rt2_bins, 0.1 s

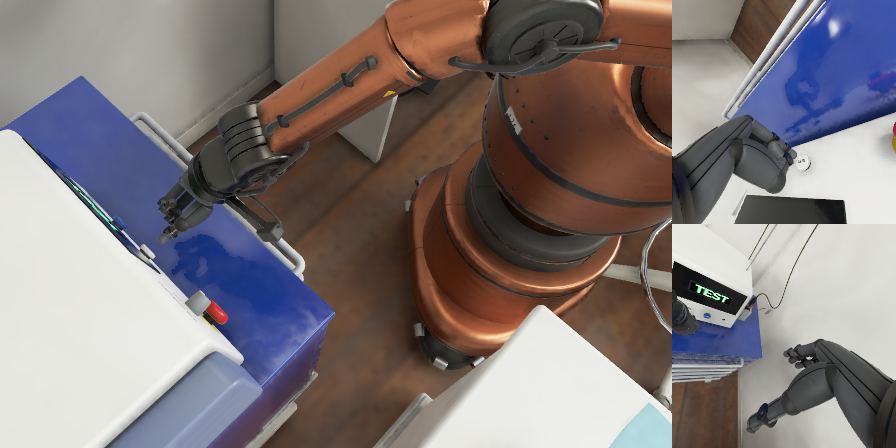R 582 26 1197, 0 0 -100, 100 0 0, 81, tips 13 -10 103, 18 89 104, 3 90 105, -11 90 102. L 694 266 922, 69 53 -49, -2 70 72, 0, tips 19 -38 68, 15 -41 105, 5 -36 63, -8 -34 56. Camera 546 593 1671, -9 -42 -90, -100 3 8

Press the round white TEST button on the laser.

0 128 128 128 128 128 128 0 128 128 128 128 128 128 128 128 128 128 128 128 130 129 128 129 128 128 255 128 128 128 128 128 128 128 128 128 128 128 128
